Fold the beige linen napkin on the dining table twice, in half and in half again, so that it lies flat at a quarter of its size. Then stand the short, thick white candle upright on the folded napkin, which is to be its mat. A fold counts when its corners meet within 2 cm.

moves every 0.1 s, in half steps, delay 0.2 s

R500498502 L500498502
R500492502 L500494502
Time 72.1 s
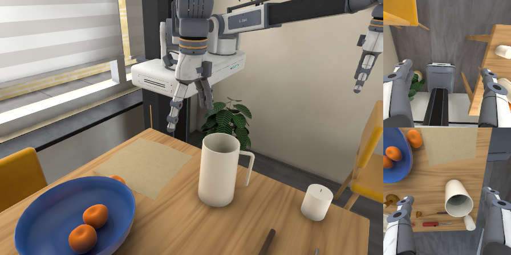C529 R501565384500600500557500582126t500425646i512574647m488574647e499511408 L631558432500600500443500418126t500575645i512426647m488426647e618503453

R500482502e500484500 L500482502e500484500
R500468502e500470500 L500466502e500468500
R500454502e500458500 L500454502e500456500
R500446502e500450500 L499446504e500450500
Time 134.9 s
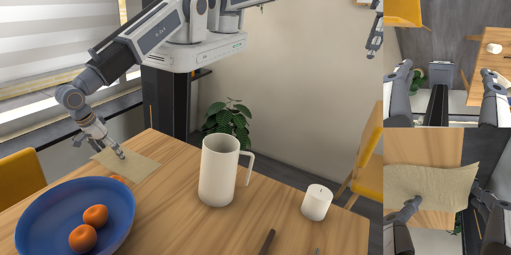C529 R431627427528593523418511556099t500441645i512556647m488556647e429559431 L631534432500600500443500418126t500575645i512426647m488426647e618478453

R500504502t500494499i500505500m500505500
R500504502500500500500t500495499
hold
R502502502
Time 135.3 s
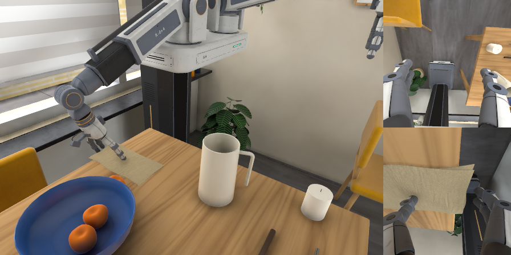C529 R430628428529593521418512557110t500433645i512560647m488560647e428560432 L631534432500600500443500418126t500575645i512426647m488426647e618478453

Rt500500501
R502500502t500502501
Rt500504502
Rt500505502
Rt500506502
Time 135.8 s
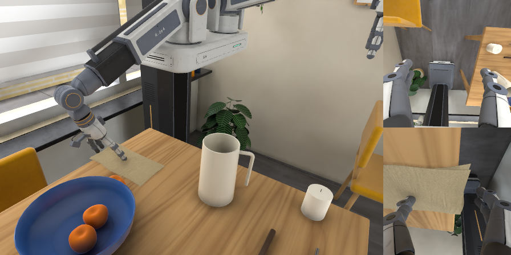C529 R430628428529593521419513557117t500429644i512563647m488563647e428560432 L631534432500600500443500418126t500575645i512426647m488426647e618478453

R499500504t500507502
R497502505t500508502
R495502505t500508502
R497502505500500500500t500509501
R497500505493500493500t500510501
R496500507484500487500i500498500m500498500
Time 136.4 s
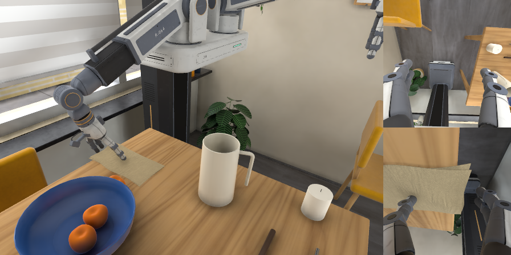C529 R430628428530593521419513557115t500431645i512563647m488563647e427560432 L631534432500600500443500418126t500575645i512426647m488426647e618478453

R498502508479500484500t500504501i500497500
R504504509478502485500t500510502i500490502m500490502
R507506507480504488500t500500499i500500499m500500499
R505506503484504491500t500509501i500492501m500492501
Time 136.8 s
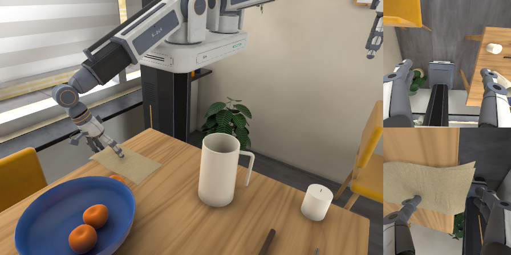C529 R429629429539592510421528554104t500440646i512561647m488561647e423561437 L631534432500600500443500418126t500575645i512426647m488426647e618478453

R502502500489502494500t500496499i500501499m500501499
Rt500507500i500493500m500494500
Rt500495499i500503499m500503499
Rt500496499
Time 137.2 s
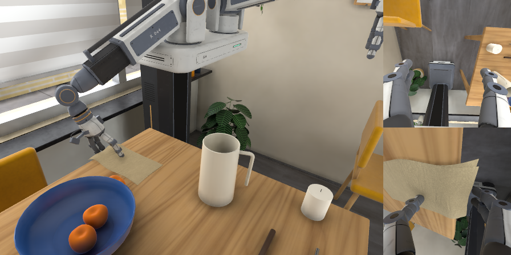C529 R431630429545590500424538553095t500444647i512556647m488556648e421563443 L631534432500600500443500418126t500575645i512426647m488426647e618478453

hold
R500506502
R500512502
R502510500
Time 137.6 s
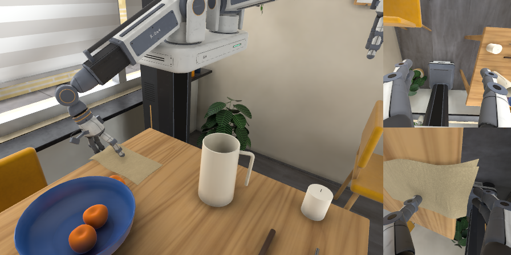C529 R431630429545590500424538553100t500441646i512558647m488558647e421563443 L631534432500600500443500418126t500575645i512426647m488426647e618478453

hold
R504502499
R507502497
R507502497t500502500
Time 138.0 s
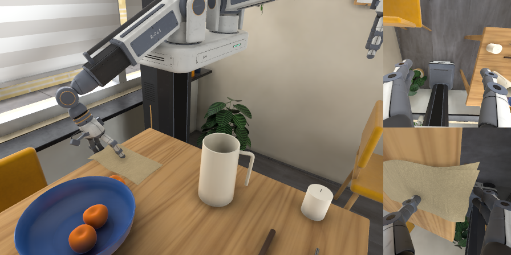C529 R431632429545589500424538552102t500439645i512558647m488558647e420565443 L631534432500600500443500418126t500575645i512426647m488426647e618478453

R507500497
R504494499
R502488500t500502501
R502488500
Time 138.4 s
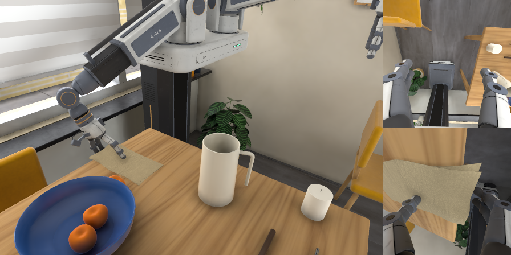C529 R432632428545589500424539552101t500440645i512558647m488558647e421565443 L631534432500600500443500418126t500575645i512426647m488426647e618478453

Rt500500501
Rt500499500
hold
Rt500502500i500497500m500497500
R504498499498500498500t500507501i500494501m500495501
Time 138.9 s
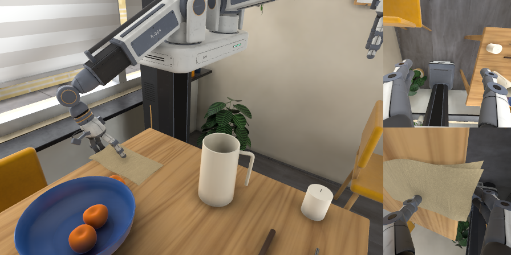C529 R432630428545590500424538553100t500441646i512558647m488558647e422563443 L631534432500600500443500418126t500575645i512426647m488426647e618478453

R507498497497500493500t500503500i500497500m500497500
R507498497497500495500t500504500i500496500m500496500
R505496497496500497500t500513500i500489500m500489500
R502490498t500501500i500496500m500496500
R500486502500500500500t500500499i500496500m500496500
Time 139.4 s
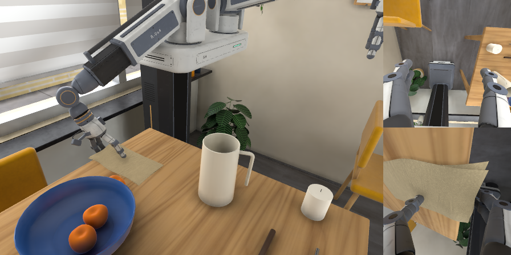C529 R433630428547588499425540552092t500445646i512554647m488555647e421564443 L631534432500600500443500418126t500575645i512426647m488426647e618478453

R497484505t500498499
R495482505i500497500m500496500
R495482503t500504500i500497500
R497482504502500502500t500505500i500495500m500496500
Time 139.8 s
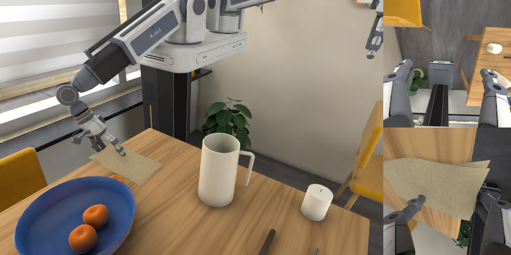C529 R433628428547588499425541552082t500449646i512548647m488548647e422562443 L631534432500600500443500418126t500575645i512426647m488426647e618478453

R497482504i500496500m500496500
R497482504502500502500t500503500i500495500m500496500
R497484504500500502500t500502500i500495500m500495500
R500484502499502504500t500507500i500495500m500495500
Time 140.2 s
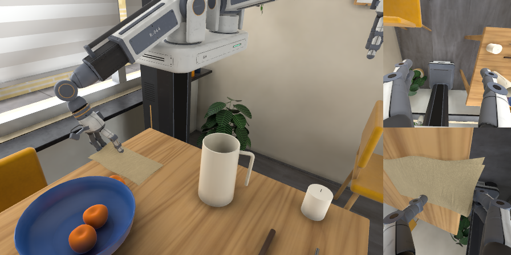C529 R432625428546589499424540552073t500453645i512544647m488544647e422559443 L631534432500600500443500418126t500575645i512426647m488426647e618478453

R504486501496502507500t500505500i500495500m500495500
R506490499494502509500t500505500i500495500m500495500
R506492499494504509500t500505500i500495500m500495500
R507494497496504507500t500505500
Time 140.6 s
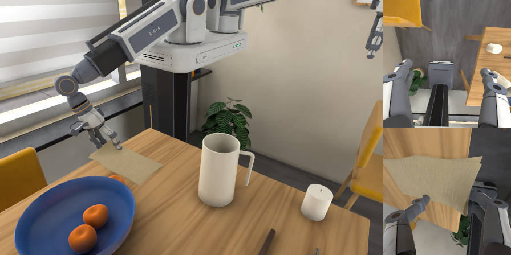C529 R432622428544590499424538553065t500457645i512539647m488540647e423556444 L631534432500600500443500418126t500575645i512426647m488426647e618478453

Rt500502500
Rt500509499i500492499m500492499
Rt500502500i500499500m500499500
Ri500501500
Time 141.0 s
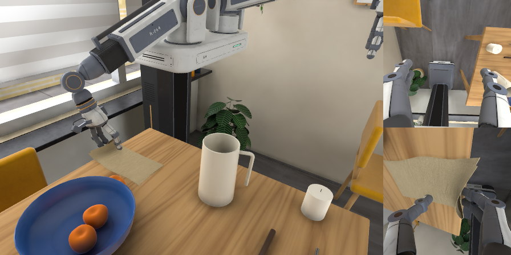C529 R433621428539592495423535553054t500463645i512534647m488535647e427554446 L631534432500600500443500418126t500575645i512426647m488426647e618478453

Rm500503500
hold
hold
hold
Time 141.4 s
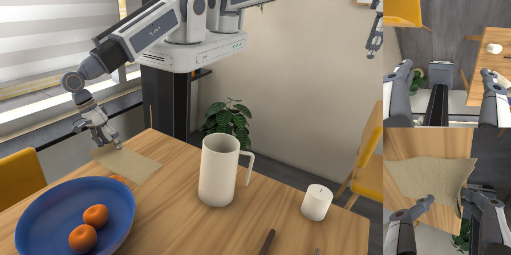C529 R433621427539592495423535553050t500466645i512533647m488533647e427554446 L631534432500600500443500418126t500575645i512426647m488426647e618478453

R500498502499500504500t500502500i500498500m500498500
R499498504t500504499i500497499m500497499
R499498504499502504500t500514497i500489498m500489498
R497500504499502506500t500505500i500495500m500495500
R497500504499502506500t500503501i500496501m500496501
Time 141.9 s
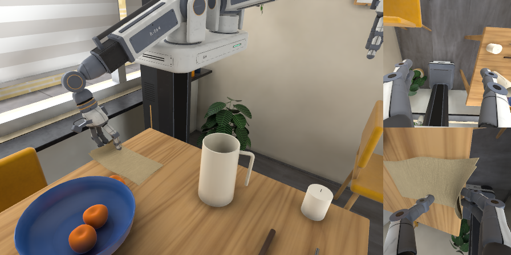C529 R433621428537593495422534553050t500466645i512533647m488533647e428554446 L631534432500600500443500418126t500575645i512426647m488426647e618478453

R497498504499500504500t500503500i500497500m500497500
R497498504499500504500t500515496i500489497m500489497
R497498504499502506500t500504500i500495500m500495500
R499498504499502506500i500497501m500497501
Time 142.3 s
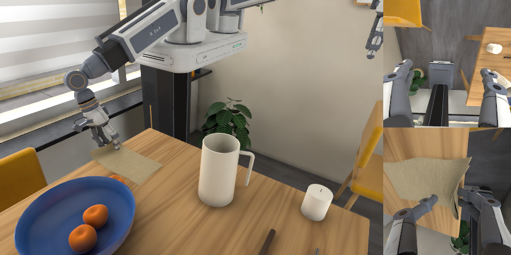C529 R432622428534594494422532554035t500474645i512526646m488526646e429553447 L631534432500600500443500418126t500575645i512426647m488426647e618478453

R497498504499500506500t500499501i500500501m500500501
R497500504499500506500t500512496i500491497m500491497
R497500505499502504500t500503501i500496500m500496500
R497498505499502504500t500501502
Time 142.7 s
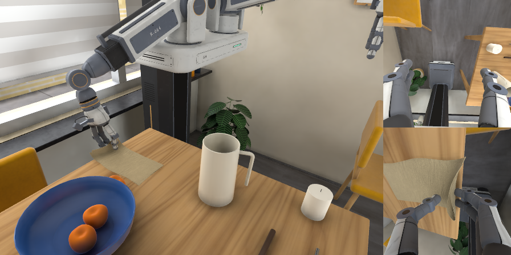C529 R432622429531595493421529554024t500479644i512521646m488521646e431553448 L631534432500600500443500418126t500575645i512426647m488426647e618478453

R497498504499502504500t500497503i500499502m500499502
R500498502499500504500t500505498i500497499m500497499
Rt500514494i500490496m500490496
Rt500503500i500498500m500498500
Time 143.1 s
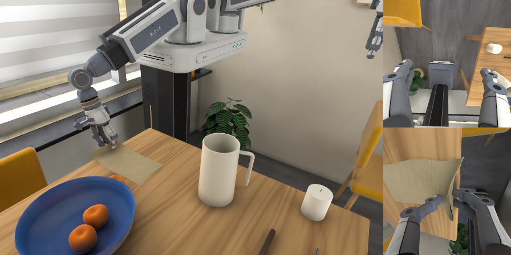C529 R431622429527596492421527555016t500484645i512516646m488517646e432552449 L631534432500600500443500418126t500575645i512426647m488426647e618478453

Rt500504499i500496499m500496499
Rt500501500i500498500m500498500
Rt500501500i500498500m500498500
Rt500499501i500500501m500500501
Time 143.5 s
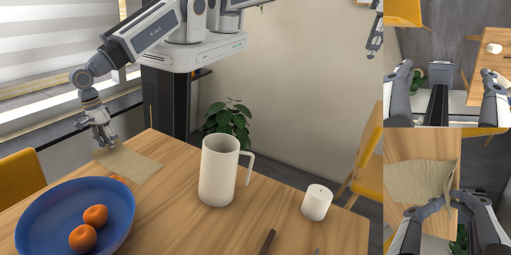C529 R431622429526596492420526555004t500491643i512512645m488512645e432552449 L631534432500600500443500418126t500575645i512426647m488426647e618478453

Rt500498501i500501501m500501501
Rt500498501
Rt500498501
Ri500501501m500501501
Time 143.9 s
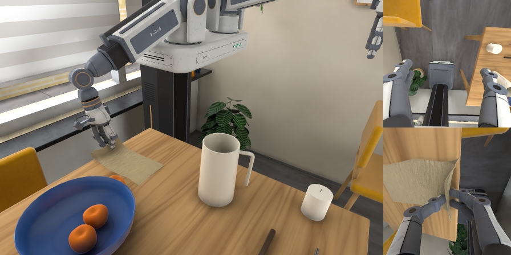C529 R431622429526596492420526555002t500491643i512511645m488511645e432552449 L631534432500600500443500418126t500575645i512426647m488426647e618478453

Rm500502501
Rt500499501
hold
hold
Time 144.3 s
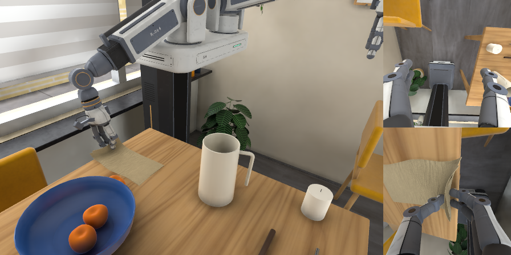C529 R431622429526596492420526555005t500489644i512512646m488512646e432552449 L631534432500600500443500418126t500575645i512426647m488426647e618478453

hold
Rt500498500
Rt500504500i500495500m500496500
hold
Ri500495500m500496500
Rt500504500i500495500m500495500
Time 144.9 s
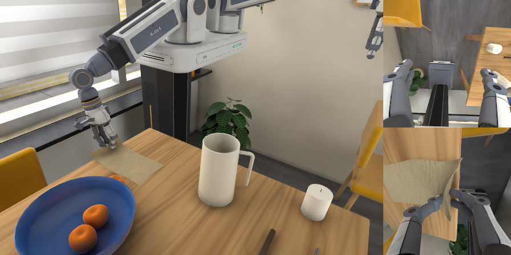C529 R431622429526596492420526555004t500489645i512510647m488511646e432552449 L631534432500600500443500418126t500575645i512426647m488426647e618478453

Rt500505500i500494500m500495500
Rm500494500
Rt500501499i500492499m500493499
Rm500492499
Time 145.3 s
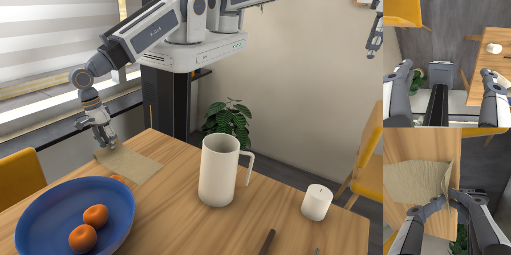C529 R431622429526596492420526555000t500491647i512508648m488509648e432552449 L631534432500600500443500418126t500575645i512426647m488426647e618478453

Rt500506498i500494498m500495498
Rt500510496i500494496m500495497
R502490498507500507500m500495497
R507478497514500521500
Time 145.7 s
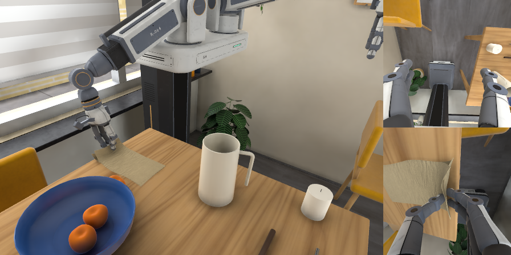C529 R431622429526596492420526555000t500489647i512506649m488507648e432552449 L631534432500600500443500418126t500575645i512426647m488426647e618478453

R511470494520500531500t500509497i500493497
R516468493522500533500
R518470489522500531500
R525474485522500531500
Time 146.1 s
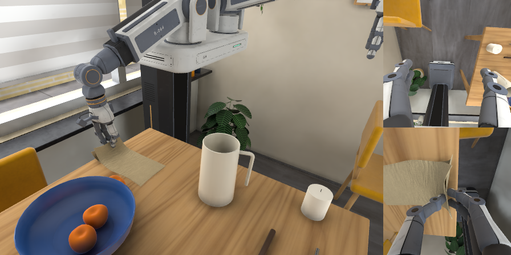C529 R432619429514599501418511556000t500491646i512507648m488508648e439548445 L631534432500600500443500418126t500575645i512426647m488426647e618478453

R533476480522500533500
R537478477522500533500
R540482475521500529500
R542488472517500526500
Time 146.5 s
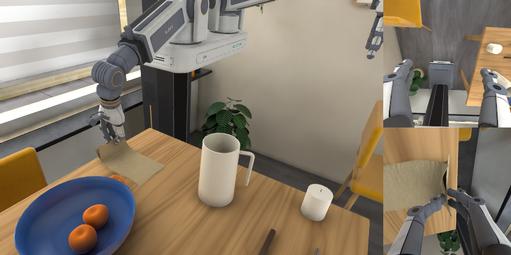C529 R438613425487597519420478555000t500491647i512507648m488508648e454544436 L631534432500600500443500418126t500575645i512426647m488426647e618478453

R544494472516500524500
R544498472515500519500
R544500472511500515500
R544502474508500512500
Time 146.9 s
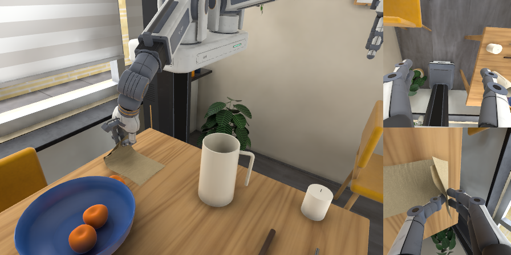C529 R445611420470591530425458552000t500491647i512507648m488508648e470546424 L631534432500600500443500418126t500575645i512426647m488426647e618478453

R542504474507500507500
R542506474503500505500
R542512474
R539516477
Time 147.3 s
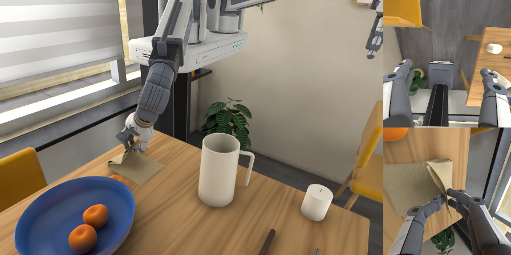C529 R455612413462585537430447548000t500491647i512507648m488508648e481550415 L631534432500600500443500418126t500575645i512426647m488426647e618478453

R535522478499502496500
R533526480497502493500
R528530481495500493500
R523530486495498495500
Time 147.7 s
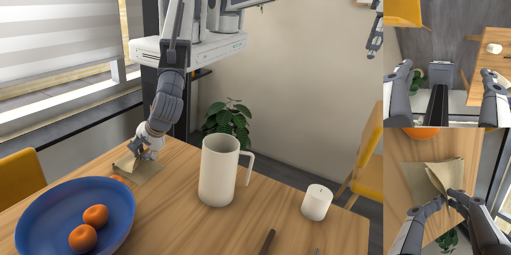C529 R463615408462585537430447548000t500491647i512507648m488508648e487553409 L631534432500600500443500418126t500575645i512426647m488426647e618478453

R514522493
R507510497498500498500
hold
hold
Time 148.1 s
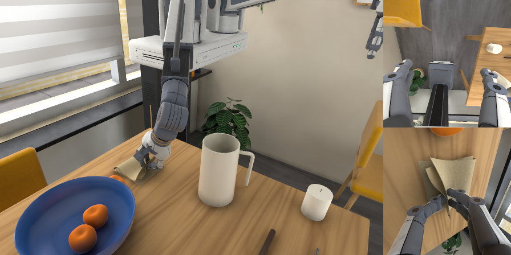C529 R468622405465587535428451549000t500491647i512507648m488508648e490558407 L631534432500600500443500418126t500575645i512426647m488426647e618478453

hold
R500496502
R500494500t500506497i500495498m500496498
R502490498t500504498i500497498m500497498
R504490499t500493499i500508499m500508499
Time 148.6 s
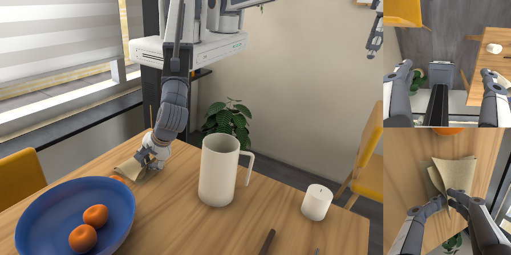C529 R468622405465587534428452550000t500491647i512507648m488508648e490558407 L631534432500600500443500418126t500575645i512426647m488426647e618478453

R506488499498500498500t500500499i500502499m500501499
R509480496495500493500t500491499i500510499m500510499
R512470492492500488500t500497500i500503500m500503500
R509460496487500483500t500490500i500511500m500511500
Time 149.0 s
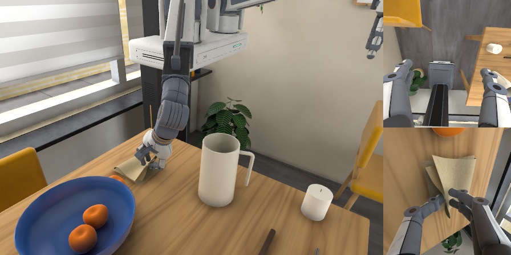C529 R469620404466588534427452550006t500488646i512510647m488511647e490556407 L631534432500600500443500418126t500575645i512426647m488426647e618478453

R500452500484500478500t500497500i500503500m500503500
R484438507481500474500t500490500i500511500m500510500
R470428508475500471500t500497500i500503500m500503500
R445434507471500472500t500490500i500510500m500510500
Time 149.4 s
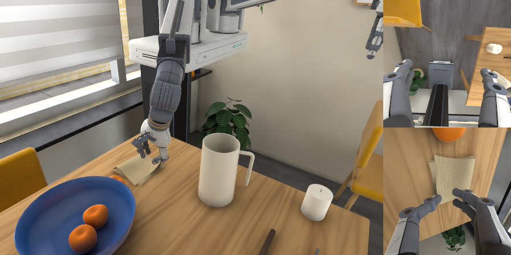C529 R471611403479594525422468554021t500480646i512518647m488519647e487547411 L631534432500600500443500418126t500575645i512426647m488426647e618478453

R428446504470500478500t500497500i500503500m500503500
R434462503476498485500t500490500i500510500m500510500
R453474503484498491500t500484500i500516500m500516500
R475486501t500483500i500518500m500518500
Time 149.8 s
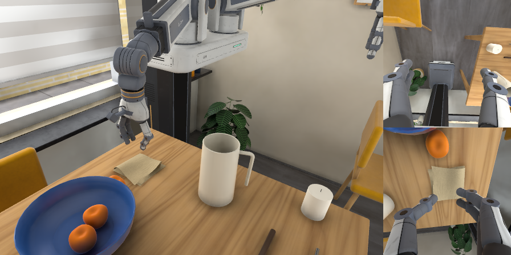C529 R459599403497600505418495557036t500473646i512526647m488526647e470533423 L631534432500600500443500418126t500575645i512426647m488426647e618478453

hold
R500498500500500500500t500494499
hold
R501500504500496500500t500497500i500503500m500503500
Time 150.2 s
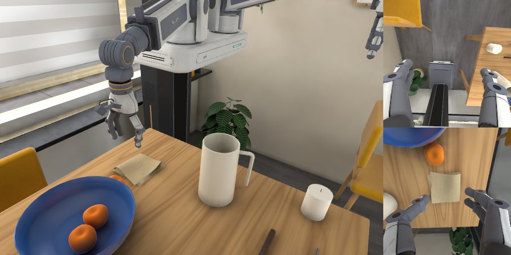C529 R454597403500600500418500557068t500457646i512542647m488542647e463530427 L631534432500600500443500418126t500575645i512426647m488426647e618478453

R510516510500474500500t500498500m500502500
R518534514500448500500t500496500i500504500m500504500
R523546519500430500500
R523548519500426500500t500497500i500503500m500504500
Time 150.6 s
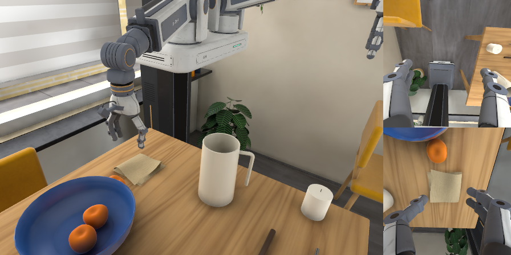C529 R455598404500600500413500550075t500453646i512545647m488545647e464532427 L631534432500600500443500418126t500575645i512426647m488426647e618478453

R521550518500432498500t500498500m500502500
R519550516500444498500
R512548511498464500500
R505546505498484502500
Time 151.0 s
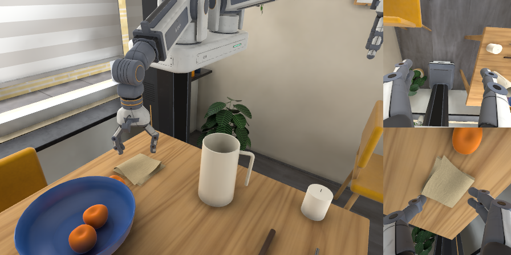C529 R460611408501600501400501496082t500450646i512549647m488549647e467540430 L631534432500600500443500418126t500575645i512426647m488426647e618478453

R502538502
R504530501500498500500
R506520499
R508516500498496500500
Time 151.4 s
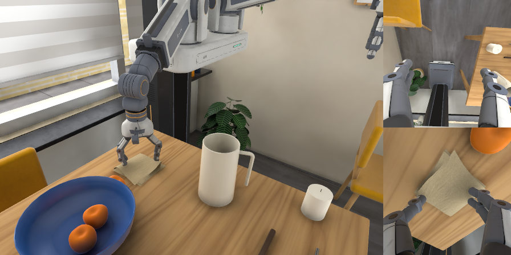C529 R462620408500600500401500485082t500450646i512549647m488549647e469548431 L631534432500600500443500418126t500575645i512426647m488426647e618478453

R506514499
R504512499500498500500
R504508501
Rm500499500
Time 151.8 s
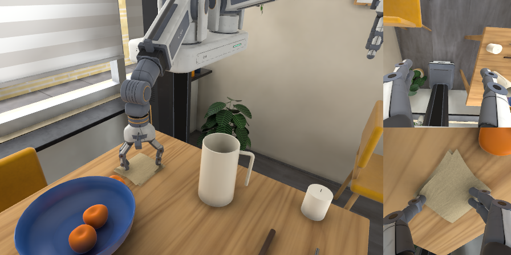C529 R463624408500600499402500482083t500450646i512550647m488550647e470551430 L631534432500600500443500418126t500575645i512426647m488426647e618478453

Ri500499500
Rm500498500
hold
R500502500m500497500
R500486500i500498500
R500466500
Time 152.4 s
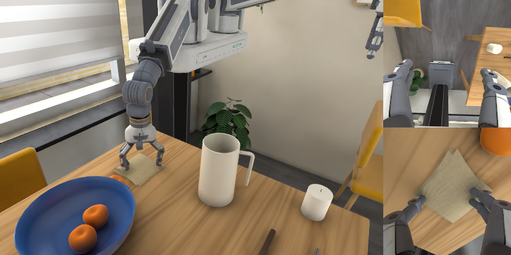C529 R463624408499600500402499482084t500450646i512551646m488551646e471552430 L631534432500600500443500418126t500575645i512426647m488426647e618478453

R498446498m500498501
R496430491500502498500
R493426482t500501500i500499500
R490430478500504500500t500499500
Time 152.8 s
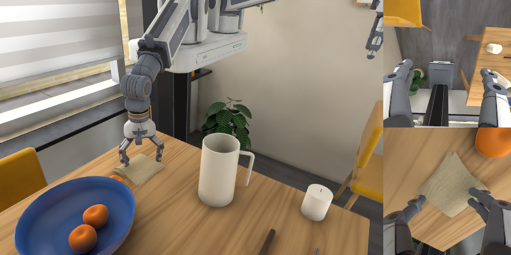C529 R463618408500600500402500482082t500450646i512549646m488549646e470547430 L631534432500600500443500418126t500575645i512426647m488426647e618478453

R492444480t500504500i500495501m500497500
R495462487500502500500t500502500i500499501m500499500
R497480493t500506500i500495500m500496500
Rt500499500i500501500m500501500
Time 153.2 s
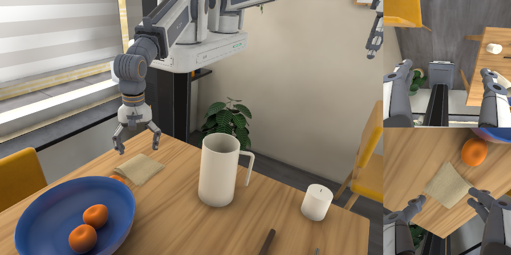C529 R462604403500600500401500484081t500450646i512548646m488548647e469536427 L631534432500600500443500418126t500575645i512426647m488426647e618478453

Rt500499500
hold
R502494502t500498500i500502500
R515476497t500499500
R532452492t500498500i500502500m500502500
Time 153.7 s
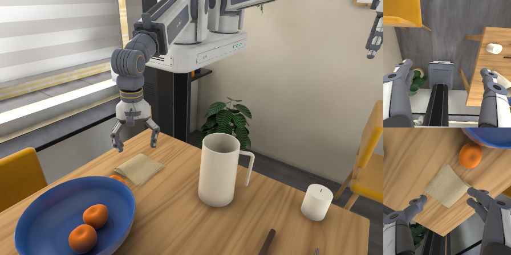C529 R461602402500600500401500485078t500452646i512546647m488547647e468534426 L631534432500600500443500418126t500575645i512426647m488426647e618478453

R551424488502500498500
R564406484t500497500i500503500m500503500
R575402480t500498500
R584406478t500497500i500504500m500503500
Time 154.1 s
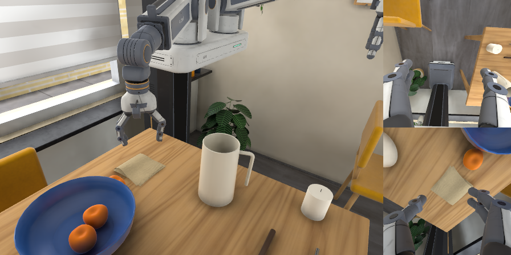C529 R466595401500600500401500485081t500450646i512548647m488548647e473527425 L631534432500600500443500418126t500575645i512426647m488426647e618478453

R597422474498500500500
R608442471t500496500i500504500m500504500
R616466468
R621484467t500497500i500503500m500503500
